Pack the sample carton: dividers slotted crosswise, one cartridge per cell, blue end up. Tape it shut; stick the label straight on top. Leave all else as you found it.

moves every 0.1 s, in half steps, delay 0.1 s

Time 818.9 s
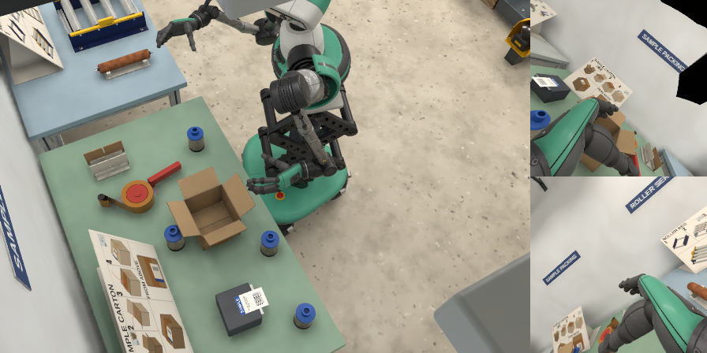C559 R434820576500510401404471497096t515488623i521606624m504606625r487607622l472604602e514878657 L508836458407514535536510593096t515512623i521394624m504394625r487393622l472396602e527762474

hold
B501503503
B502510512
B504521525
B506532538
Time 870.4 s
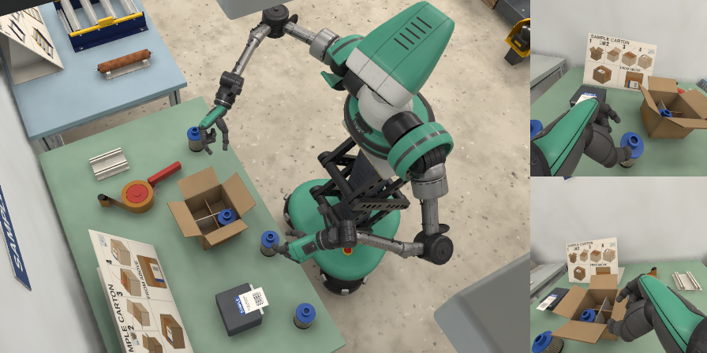C559 R474833480521565427405495468020t515522624i515571625m507544574r490540566l479539560e522809601 L528860408451571551572500570029t515484625i515422626m506457574r490460566l478461560e647861406

R486476581497538498500
R487476581496538499500
R485476580496540499500
R485474580497540498500
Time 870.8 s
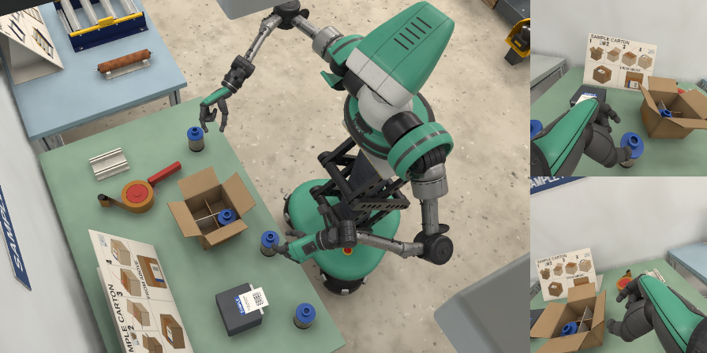C559 R470828496501562422400495495020t515522624i515571625m507544575r490540566l479539560e532809611 L528860408451571551572500570030t515484625i515422626m506457574r490460566l478461560e647861406

R485474580497538498500
R485474580497538498500
R486476578496538499500
R486476578496540499500
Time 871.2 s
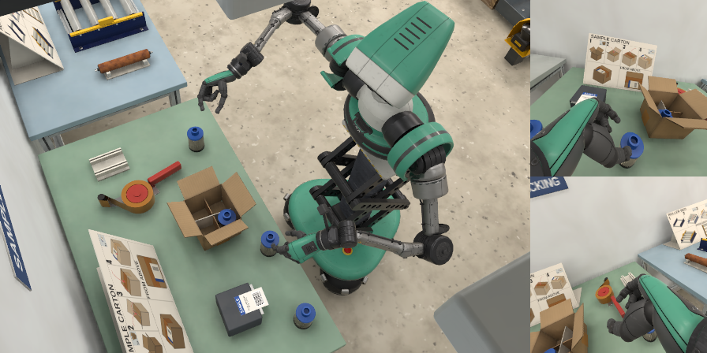C559 R467822513480560423403497522020t515522624i515571625m507544575r490540566l479539560e541810618 L528860408451571551571500570030t515484625i515422626m506457574r490460566l478461560e647861406

R485476580497540498500
R486474578497538498500e529508518
R486474578497538498500e524508514
R486476578496540499500e518508512
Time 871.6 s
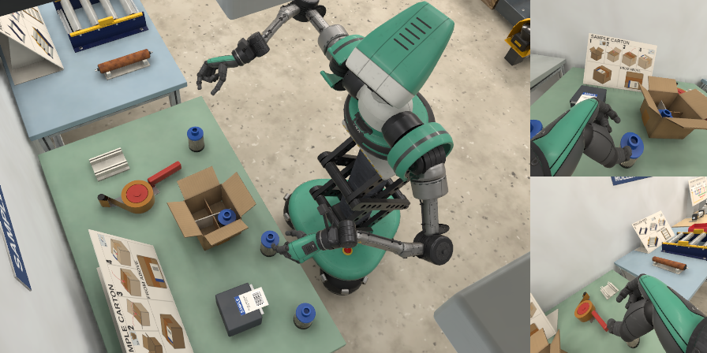C559 R464818527463558428411499545020t515522624i515571625m507544575r490540566l479539560e547810621 L528860408451571551571500570030t515484625i515422626m506457574r490460566l478461560e647861406

R487480561497532500500
R495490532498516499500
hold
R498500499 L500500500
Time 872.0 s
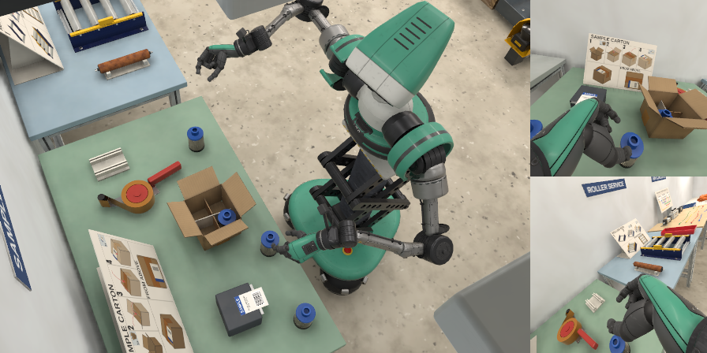C559 R462815538451557434420500560020t515522624i515571625m507544575r490540566l479539560e550812623 L528859408451571551571500570030t515484625i515422626m506457574r490460566l478461560e647861406

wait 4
R500500500
hold
hold
L488518511
L477538523
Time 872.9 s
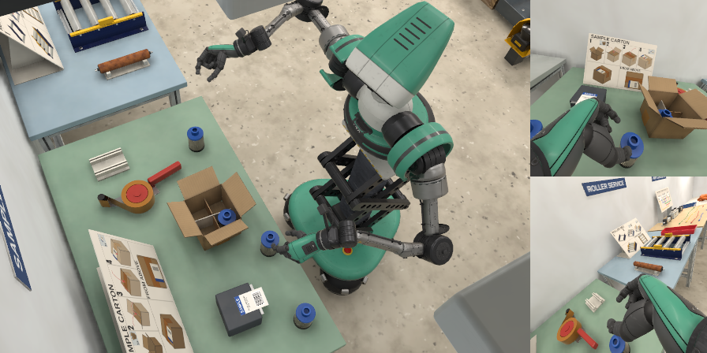C559 R461815537451557434420500560020t515522624i515571625m507544575r490540566l479539560e550812623 L528860408451571550571500570030t515484625i515422626m506457574r490460566l478461560e646861407

L470546528
L472542526
L473538524
L478532521
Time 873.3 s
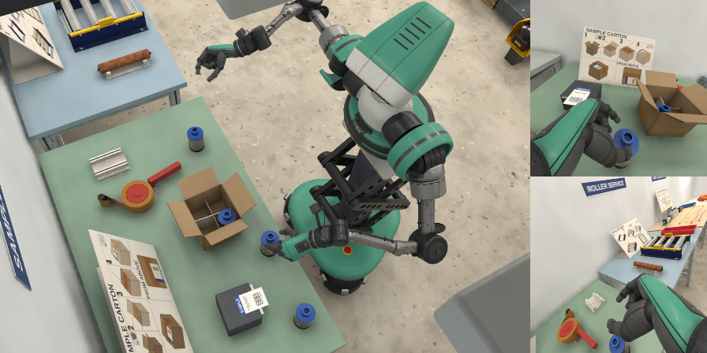C559 R461815538451557434420500560020t515522624i515571625m507544575r490540566l479539560e550812623 L523868413451571551572500570030t515484625i515422626m506457574r490460566l478461560e644865409

L487518513
hold
hold
hold
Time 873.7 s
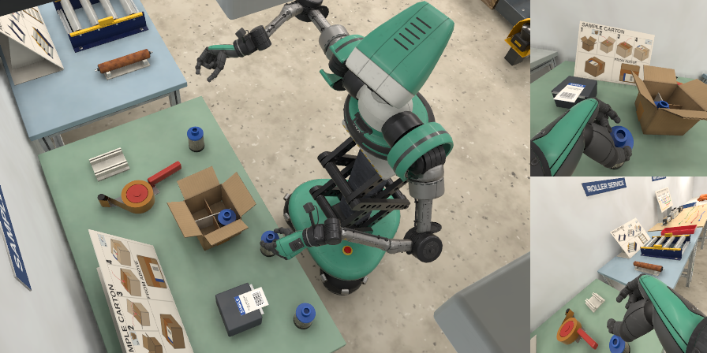C559 R461815537451557434420500560020t515522624i515571625m507544575r490540566l479539560e550812623 L520872416451571551572500570030t515484625i515422626m506457574r490460566l478461560e641867411

hold
Lt500496500i500503500
Lt500494500i500505500
Li500505500
Lt500495500i500505500
Lt500496500i500505500
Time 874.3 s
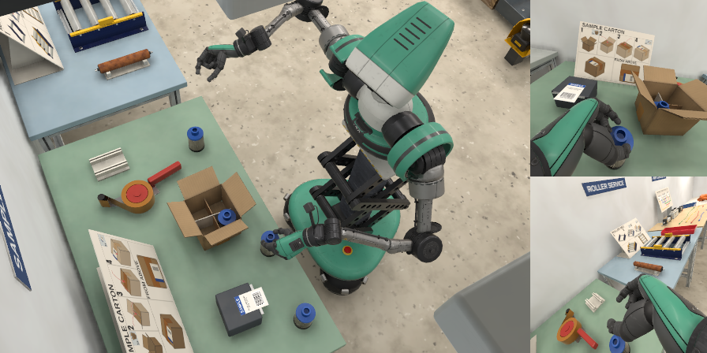C559 R461815538451557434420500560020t515522624i515571625m507544575r490540566l479539560e550812623 L520872416451571551572500570023t515479625i515427626m506457574r490460566l478461560e641867411

Lt500496500i500506500
Lt500495500i500506500
Lt500495500i500506500
Lt500495500i500506500
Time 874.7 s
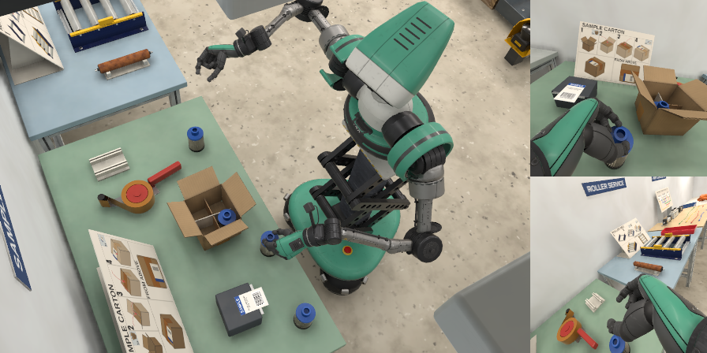C559 R461815538451557434420500560020t515522624i515571625m507544575r490540566l479539560e550812623 L520872416451571551572500570015t515475625i516433626m506457574r490460566l478461560e641867411

Lt500496499i500505499l501500499
Lt501491497i501510497m500500497r500500498l501500498
Lt501485496i502514495r500500497l501500497
L500494500m500500497r500500497
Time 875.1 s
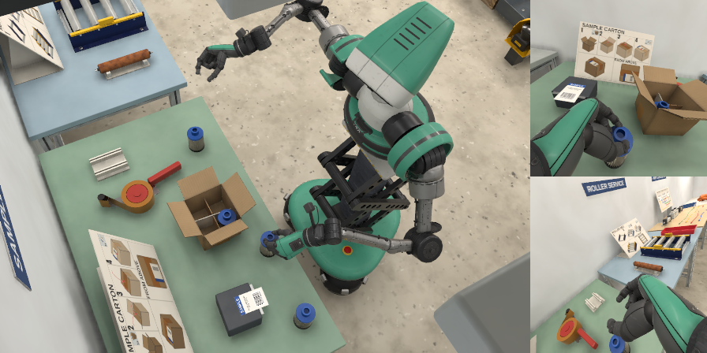C559 R461815538451557434420500560020t515522624i515571625m507544575r490540566l479539560e550812623 L520872416451571551572500570013t515473625i515435626m506456574r490460566l479461559e641867411

L502466501t501484496i502514496m500500497r500500497l501500497
L500432503500502500500m500500497r500500497
L492406507500508500500m500500497r500500497l500500498
L484396510500518500500i502515495m500500497r500500497l500500498
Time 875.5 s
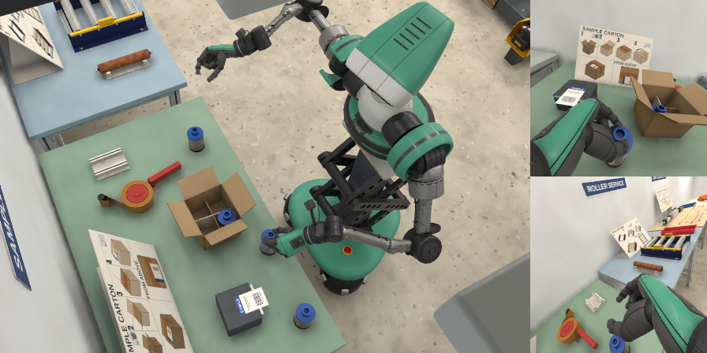C559 R461815537451557434420500560020t515522624i515571625m507544575r490540566l479539560e550812623 L520863416451571551572500569011t514472624i515436626m506456569r490460561l479461555e637864408

L478390515500526500500
L474388517500530500500t502485496m500500497r500499497l500499498
L469388519500532500500
L467392519500532500500m500500497l500499498
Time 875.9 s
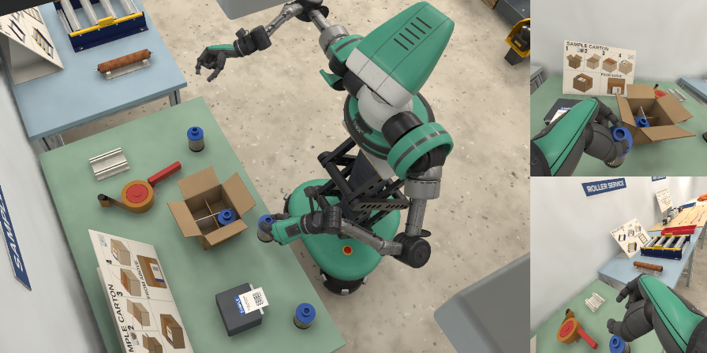C559 R461815537451557434420500560020t515522624i515571625m507544575r490540566l479539560e550812623 L515842419461571559583500556011t514472624i515436625m507456566r490460558l479460553e621856401

L460404524499532502500
L454420529499532502500m500499498r499499499l500499499
L445440538500532500500
L436458541502532501500
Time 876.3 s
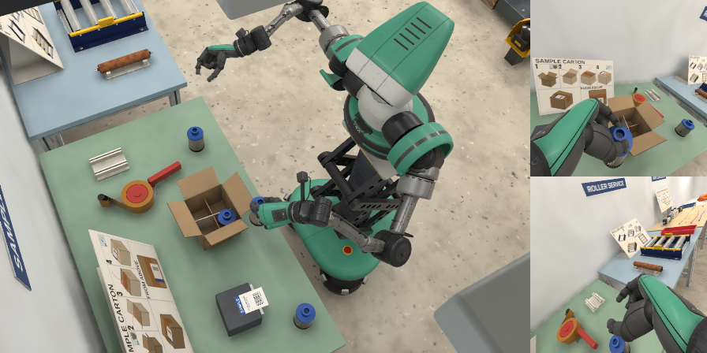C559 R461815537451557434420500560020t515522624i515571625m507544575r490540566l479539560e550812623 L508825424473571565592500539012t514472624i515436625m507456563r490459557l478459551e607848400

L426480548502532501500r500498499l500499500
L416498554502530501500
L409516560500530500500
L405526562499530502500
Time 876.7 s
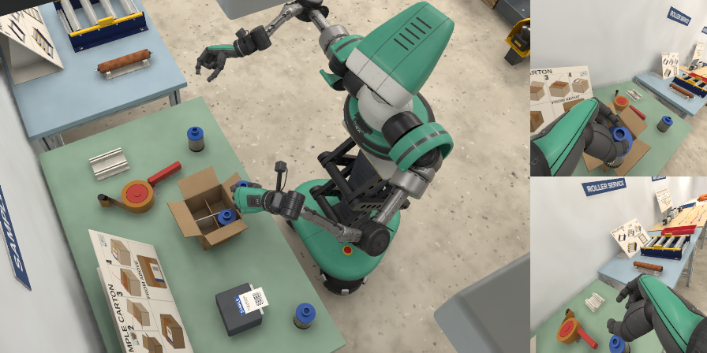C559 R461815537451557434420500560020t515522624i515571625m507544575r490540566l479539560e550812623 L494820433489570570599499517012t514472624i515436625m507455562r490457556l478458551e589839406

L409536560500528503500
L422544553500522503500
L449562531500514500500
L476570514
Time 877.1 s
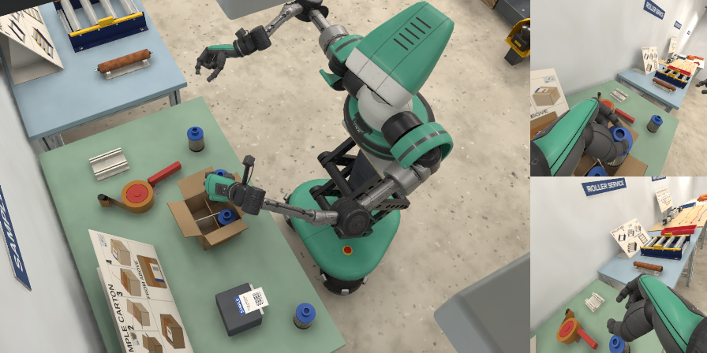C559 R461815538451557434420500560020t515522624i515571625m507544575r490540566l479539560e550811623 L475828446504570571600500495012t514472624i515436625m507455562r490457556l478458551e573830420

L492552501
R503498500 L498520499500498503500
hold
hold
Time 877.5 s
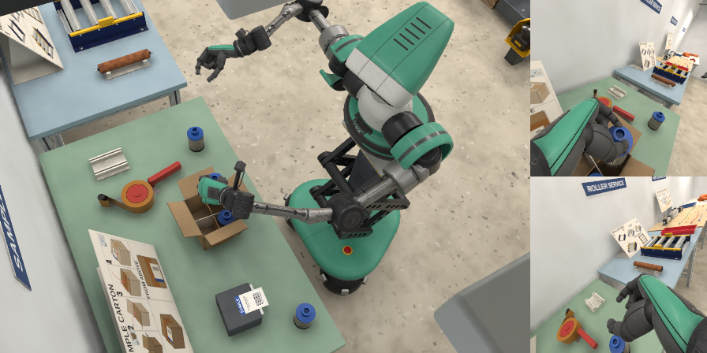C559 R461815537451557434420500560020t515522624i515571625m507544575r490540566l479539560e550812623 L474836447505570571600500494012t514472624i515436625m507455562r490457556l478458551e573833421

hold
R500500500 L498522499
L498544499500498497500
L500556503
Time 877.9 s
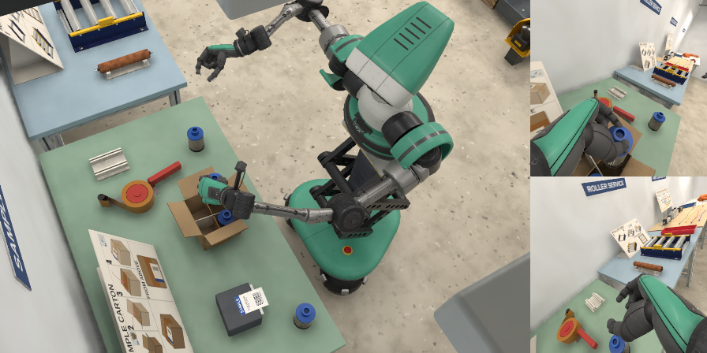C559 R461815538451557434420500560020t515522624i515571625m507544575r490540566l479539560e550812623 L474838447504570571600500494012t514472624i515436625m507455562r490457556l478458551e573834421

L501548508
L504546514
L504544514
L503544510
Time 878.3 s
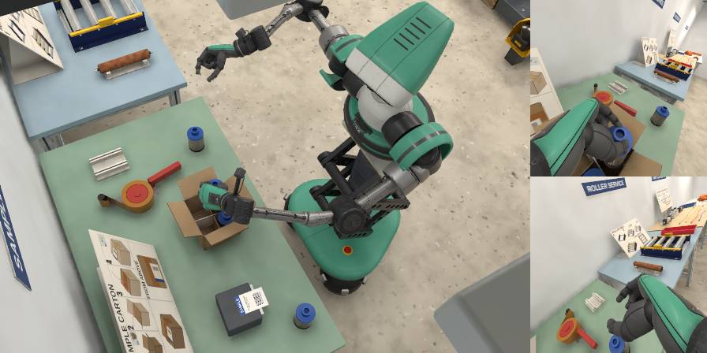C559 R461815538451557434420500560020t515522624i515571625m507544575r490540566l479539560e550812623 L474848449505570571600499494012t514472624i515436625m507455562r490457556l478458551e575839422

L500544503
L498548499
L500552497
L500554497
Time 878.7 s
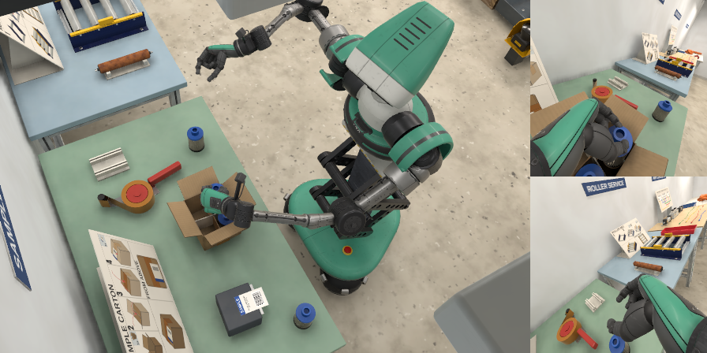C559 R461815538451557434420500560020t515522624i515571625m507544575r490540566l479539560e550812623 L474859450505570571600499494012t514472624i515436625m507455562r490457556l478458551e577844423

L498552496
L498544496
L498536499
L500522500
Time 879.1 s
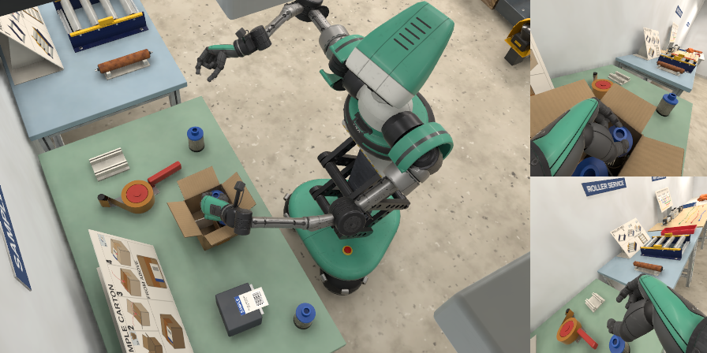C559 R461815538451557434420500560020t515522624i515571625m507544575r490540566l479539560e550812623 L474868449505570571600499494012t514472624i515436625m507455562r490457556l478458551e578846425

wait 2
Lt502488497i502511497
Lt501496499i501504499
Lt500501500i500499500
Lt500501500
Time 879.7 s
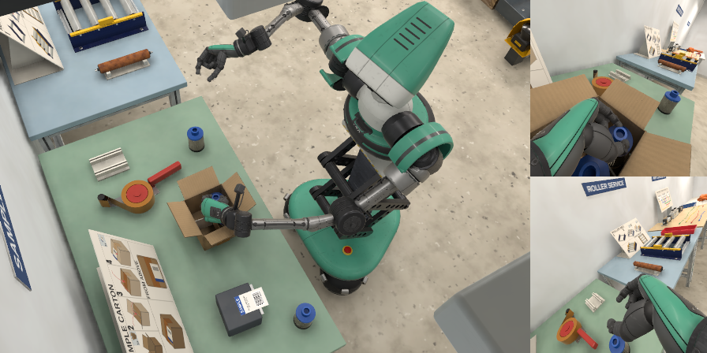C559 R461815538451557434420500560020t515522624i515571625m507544575r490540566l479539560e550812623 L474871449505571571600499494014t515474625i515434626m507455562r490457556l478458551e578847425

Lt500502500i500499500
Lt500502500i500498500
Lt500505500i500495500m500500502r500501501l500501501
Lt500503500m500501506r500501502l500500503
Lm500502507r500502506l500501504
Lm500501507r500501504l501502506
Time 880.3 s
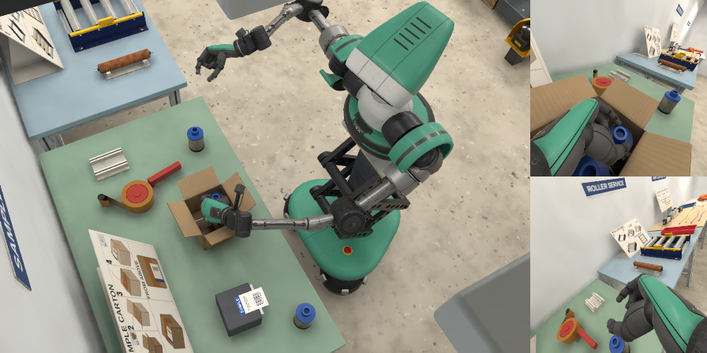C559 R461815538451557434420500560020t515522624i515571625m507544575r490540566l479539560e550812623 L474871449505571571600499494020t515478625i515429626m507456567r490458557l478458553e578847425

L500496500m500500506r500503504
L500476500r500502503l500500502
L503452500r500501503l500500502
L504422498
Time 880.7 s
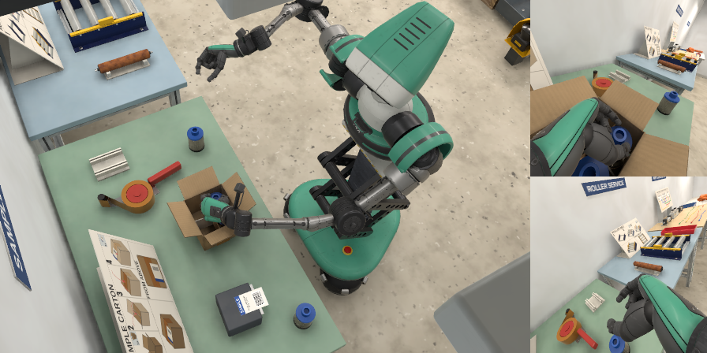C559 R461815538451557434420500560020t515522624i515571625m507544575r490540566l479539560e550812623 L474867449505571571600499494021t515478625i515429626m507457574r490461564l478460558e577846424

L508408493500498500500r500500502
L524418473500494500500r500499502l501501501e516486464
L541442451500488500500
L560468428500484500500
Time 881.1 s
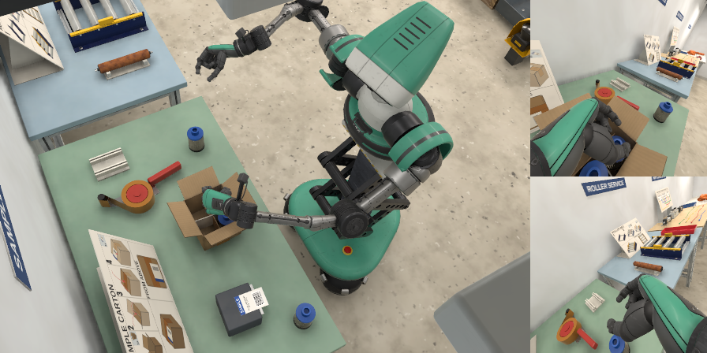C559 R461815538451557434420501560020t515522624i515571625m507544575r490540566l479539560e550812623 L478851444501571570600499499021t515478625i515429626m507457574r490460566l479461560e581844418

L571484414502480501500
L577494406502478501500
L580496405501478498500
L579496407501480498500
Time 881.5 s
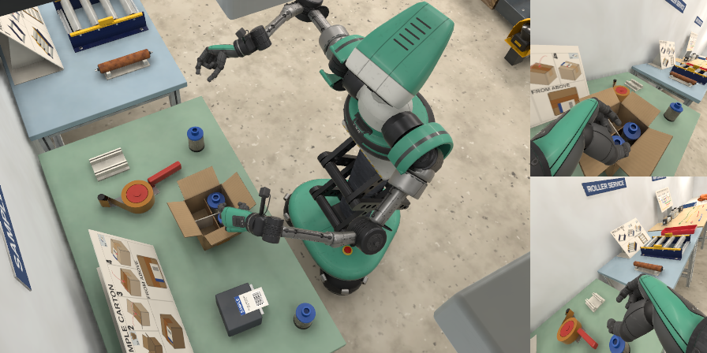C559 R461815538451557434420500560020t515522624i515571625m507544575r490540566l479539560e550812623 L492849426490571570599500514021t515478625i515429626m507457574r490460566l479461560e596850408

L577500406500480500500
L577502406500480500500
L577504406500478500500
L579506407501478498500
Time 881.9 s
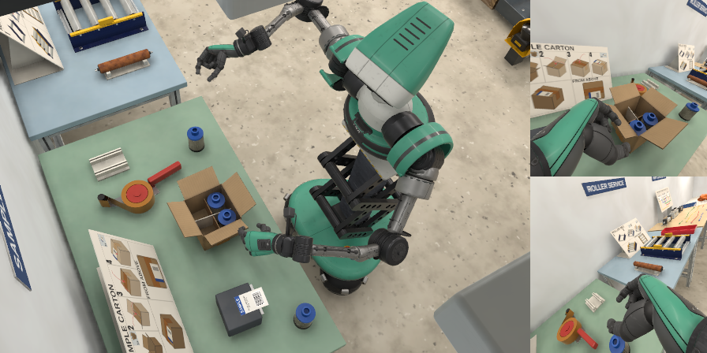C559 R461815538451557434420500560020t515522624i515571625m507544575r490540566l479539560e550812623 L505848410481571568596500527021t515478625i515429626m507457574r490460566l479461560e609853403

L578508409501478498500
L578512409500480500500
L575514409500480500500
L576518407500478500500
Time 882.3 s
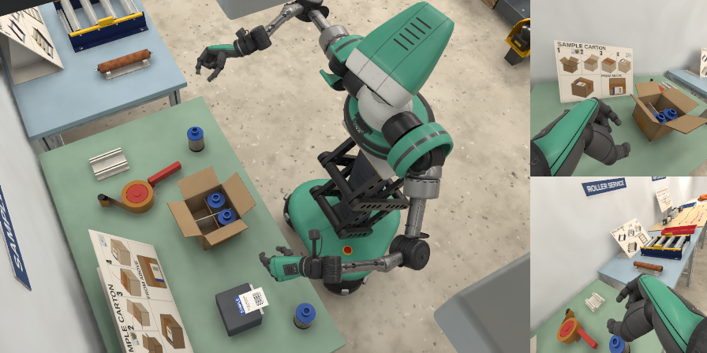C559 R461815538451557434420500560020t515522624i515571625m507544575r490540566l479539560e550812623 L521850391471571564591500541021t515478625i515429626m507457574r490460566l479461560e625854399

L575520409500478500500
L577522410500478500500e566492501
L577522410500478500500
L577524410501478498500
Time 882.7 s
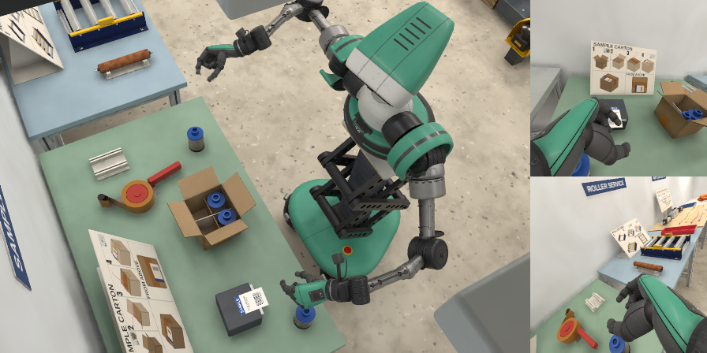C559 R461815538451557434420500560020t515522624i515571625m507544575r490540566l479539560e550812623 L536854372461571559583500555021t515478625i515429626m507457574r490460566l479461560e639853399

L575526412501480498500
L574524410500478500500
L570522415500480500500
L546514445500486500500
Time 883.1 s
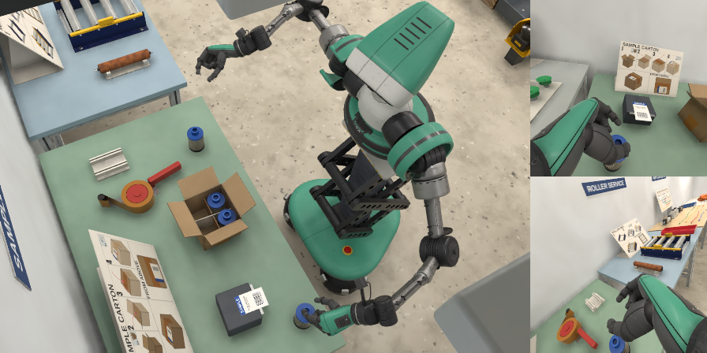C559 R461815538451557434420500560020t515522624i515571625m507544575r490540566l479539560e550811623 L550859354452570552574500567021t515478625i515429626m507457574r490460566l479461560e648853400

L519506479
hold
hold
hold
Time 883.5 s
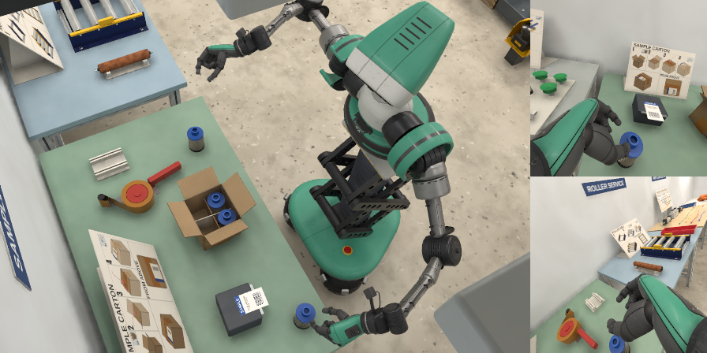C559 R461815538451557434420500560020t515522624i515571625m507544575r490540566l479539560e550811623 L554860349450570551571500570021t515478625i515429626m507457574r490460566l479461560e650853401

L488518511t500505500i500495500
L475534521t500506500i500494500
L470546528
L472540526t500502500
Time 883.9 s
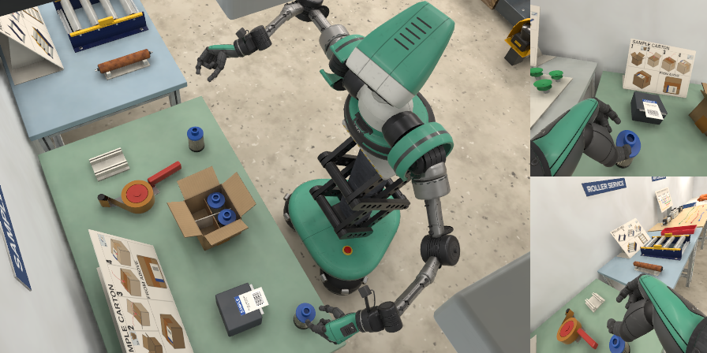C559 R461815538451557434420500560020t515522624i515571625m507544575r490540566l479539560e550811623 L551866352450570551571500570028t515483625i515423626m507457574r490460566l479461560e649855402

L474536523
L478530521
L487516513
L495506506
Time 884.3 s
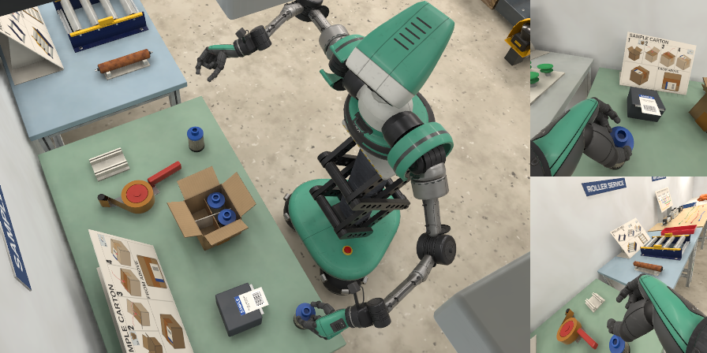C559 R461815538451557434420500560020t515522624i515571625m507544575r490540566l479539560e550811623 L547872356450570551571500570029t515484625i515423626m507457574r490460566l479461560e648858404

hold
L500500500
hold
Lt500494500i500505500
hold
Lt500494500i500506500
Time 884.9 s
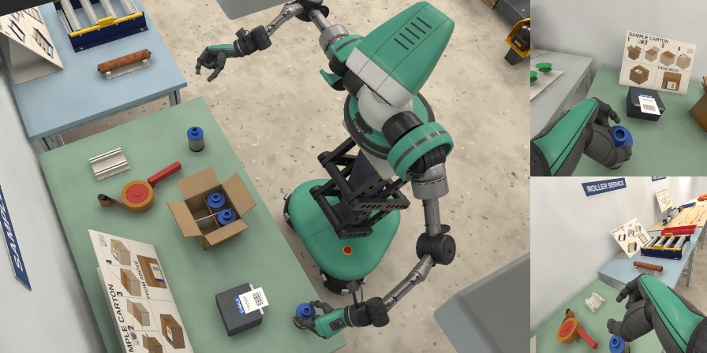C559 R461815538451557434420500560020t515522624i515571625m507544575r490540566l479539560e550811623 L546872356450570551571500570027t515483625i515424626m507457574r490460566l479461560e648858404

Lt500495500i500506500
Lt500496500i500506500
Lt500496500i500506500
Lt500495500i500506500
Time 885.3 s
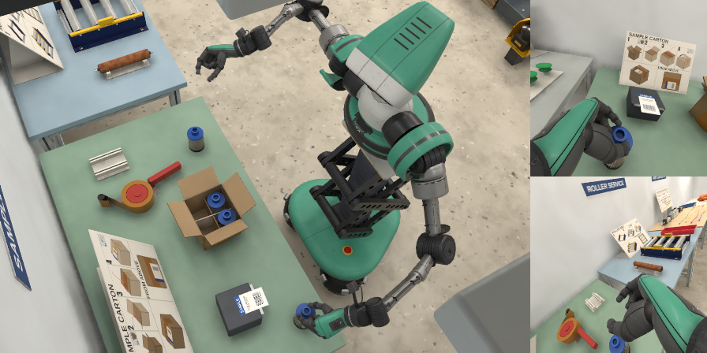C559 R461815538451557434420500560020t515522624i515571625m507544575r490540566l479539560e550811623 L546872356450570551571500570016t515475625i515432626m507457574r490460566l479461560e648858404

Lt500495500i500506500
Lt500497499i500504499
Lt500492498i501509497m500500499r500500498l500500498
Lt501486496i502513495m500500497r500500497
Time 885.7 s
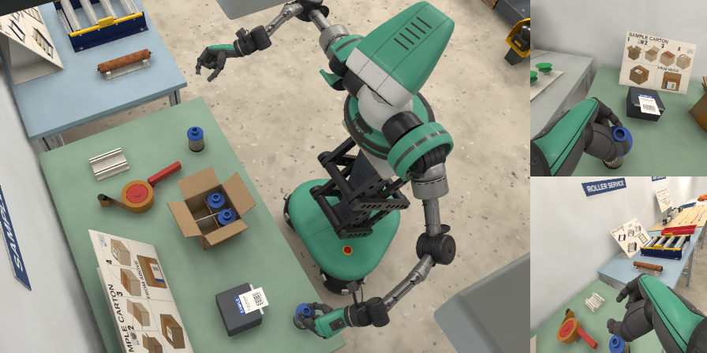C559 R461815538451557434420500560020t515522624i515571625m507544575r490540566l479539560e550811623 L546872356450570551571500570013t515474625i515435626m507457574r490460566l479461560e648858404

Lt501484495i502514495r500500497l501500497
L500480500i502514496m500500497r500500497
L499448502t501485496m500500497r500500497l501499497
L487424513498496499500m500500497r500500497
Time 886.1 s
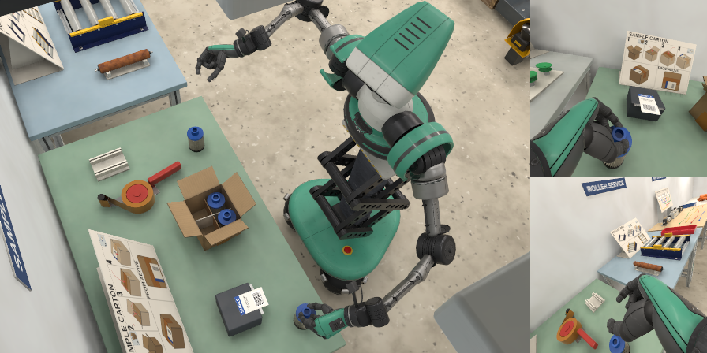C559 R461815538451557434420500560020t515522624i515571625m507544575r490540566l479539560e550811623 L546871356450570551571500570011t515472624i515437625m507456571r490460563l479461557e648858404

L468422531498492499500m500500497r500500497l500500498
L446428549500486500500m500500497r500500497l500500498
L431432560500482500500
L424436567500480500500m500500497r500499498l500499498
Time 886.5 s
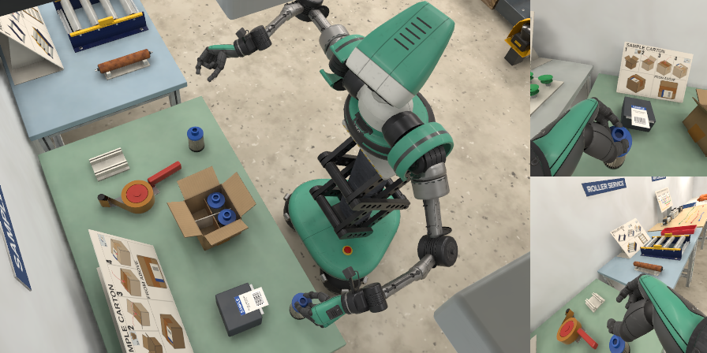C559 R461815538451557434420500560020t515522624i515571625m507544575r490540566l479539560e550811623 L538855363447571547566500575011t515472624i515436625m507456566r490460559l479460554e646853400

L421438570500480500500
L421438570502480501500
L421436570502480501500m500499498r499499499l500499499
L421436570502480501500
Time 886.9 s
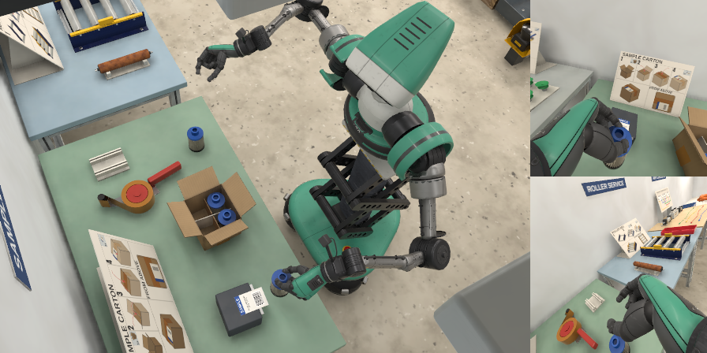C559 R461815538451557434420500560020t515522624i515571625m507544575r490540566l479539560e550811623 L524844375442571540557500582011t515472624i515436625m507456564r491459557l479460552e638851397

L420438572500480500500
L420442572500480500500r500498499l500499499
L420446575500480500500
L422454576500480500500
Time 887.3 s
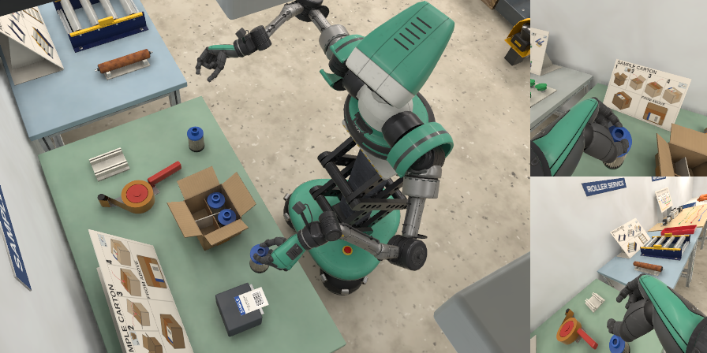C559 R461815538451557434420500560020t515522624i515571625m507544575r490540566l479539560e550811623 L508832389437571532545500589011t515472624i515436625m507455562r490458556l478458551e618849397

L422462579500480500500
L422472581502482501500
L424480585500482500500
L423490590500480500500
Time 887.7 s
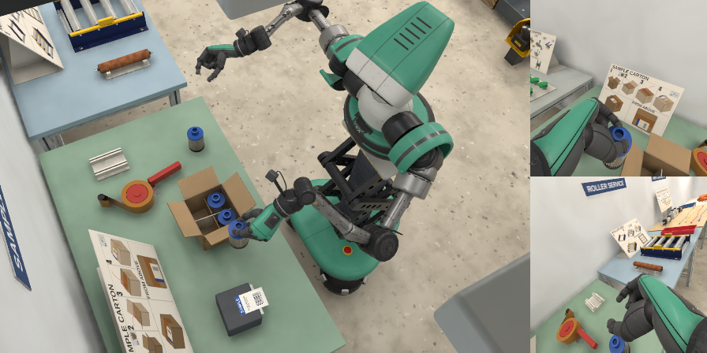C559 R461815538451557434420500560020t515522624i515571625m507544575r490540566l479539560e550811623 L492824404433571523532500595011t515472624i515436625m507455562r490457556l478458551e596844404

L424496593499480502500
L424506595500480500500e424464560
L426510597500480500500e430454559
L429516592500480500500e435458566
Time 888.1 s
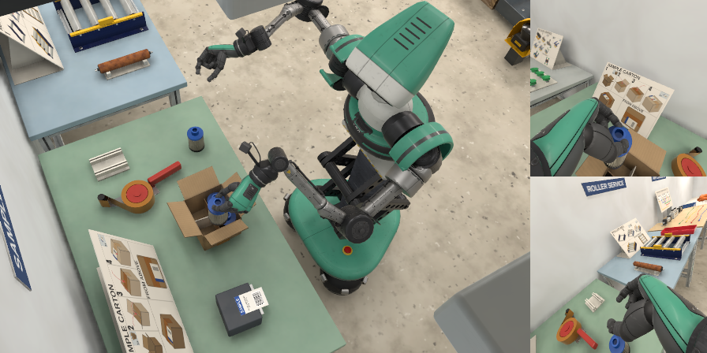C559 R461815538451557434420500560020t515522624i515571625m507544575r490540566l479539560e550811623 L476824423431571513519500598011t515472624i515436626m507455562r490457556l478458551e579839416

L436524587500482500500e443470578
L451540565500488500500
L473558537502494501500
L491560511
